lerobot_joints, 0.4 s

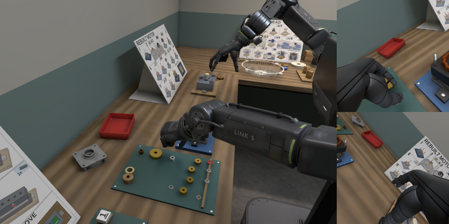R joints 131 47 -115 129 80 -65 75, 452 -117 173, 0 0 -100, 98 18 0, 81, tips 13 -11 103, 20 88 105, 6 90 105, -8 34 56, -18 33 50. L joints 109 68 -118 105 90 -36 34, 550 264 63, -1 -32 -95, -99 16 -4, 9, tips 13 -23 104, 13 -54 105, 5 -37 62, -8 -34 55, -18 -33 50. Torso joints 640. Base. Camera 433 777 482, 23 -83 -51, -96 -28 2
{"right_j1.pos": 131.4, "right_j2.pos": 47.1, "right_j3.pos": -114.7, "right_j4.pos": 129.1, "right_j5.pos": 79.7, "right_j6.pos": -65.4, "right_j7.pos": 74.6, "right_grip.pos": 100, "right_thumb_x.pos": 12.7, "right_thumb_y.pos": -10.6, "right_thumb_z.pos": 103.2, "right_index_x.pos": 20.3, "right_index_y.pos": 88.0, "right_index_z.pos": 104.7, "right_middle_x.pos": 5.6, "right_middle_y.pos": 90.0, "right_middle_z.pos": 105.2, "right_ring_x.pos": -8.4, "right_ring_y.pos": 33.9, "right_ring_z.pos": 55.7, "right_little_x.pos": -17.9, "right_little_y.pos": 32.5, "right_little_z.pos": 49.8, "left_j1.pos": 108.5, "left_j2.pos": 68.2, "left_j3.pos": -117.6, "left_j4.pos": 104.9, "left_j5.pos": 89.8, "left_j6.pos": -35.5, "left_j7.pos": 33.8, "left_grip.pos": 11, "left_thumb_x.pos": 13.0, "left_thumb_y.pos": -23.2, "left_thumb_z.pos": 104.2, "left_index_x.pos": 13.1, "left_index_y.pos": -53.5, "left_index_z.pos": 104.9, "left_middle_x.pos": 5.1, "left_middle_y.pos": -36.6, "left_middle_z.pos": 62.0, "left_ring_x.pos": -8.2, "left_ring_y.pos": -33.8, "left_ring_z.pos": 55.1, "left_little_x.pos": -18.1, "left_little_y.pos": -32.7, "left_little_z.pos": 49.6, "t1.pos": 640.2, "forward.pos": 0.0, "left.pos": 0.0, "turn_left.pos": 0.0}

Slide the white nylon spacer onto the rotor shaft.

{"right_j1.pos": 131.4, "right_j2.pos": 47.1, "right_j3.pos": -114.7, "right_j4.pos": 129.1, "right_j5.pos": 79.7, "right_j6.pos": -65.5, "right_j7.pos": 74.5, "right_grip.pos": 100, "right_thumb_x.pos": 12.7, "right_thumb_y.pos": -10.6, "right_thumb_z.pos": 103.2, "right_index_x.pos": 20.5, "right_index_y.pos": 89.2, "right_index_z.pos": 104.2, "right_middle_x.pos": 5.7, "right_middle_y.pos": 90.0, "right_middle_z.pos": 105.2, "right_ring_x.pos": -8.4, "right_ring_y.pos": 34.0, "right_ring_z.pos": 55.8, "right_little_x.pos": -17.6, "right_little_y.pos": 32.6, "right_little_z.pos": 49.2, "left_j1.pos": 108.8, "left_j2.pos": 65.5, "left_j3.pos": -120.5, "left_j4.pos": 101.2, "left_j5.pos": 90.9, "left_j6.pos": -36.8, "left_j7.pos": 25.7, "left_grip.pos": 13, "left_thumb_x.pos": 12.0, "left_thumb_y.pos": -23.2, "left_thumb_z.pos": 104.2, "left_index_x.pos": 13.1, "left_index_y.pos": -55.5, "left_index_z.pos": 104.9, "left_middle_x.pos": 5.1, "left_middle_y.pos": -36.6, "left_middle_z.pos": 63.0, "left_ring_x.pos": -8.2, "left_ring_y.pos": -33.8, "left_ring_z.pos": 56.1, "left_little_x.pos": -18.1, "left_little_y.pos": -32.7, "left_little_z.pos": 50.6, "t1.pos": 640.0, "forward.pos": -0.2, "left.pos": -0.2, "turn_left.pos": 0.0}
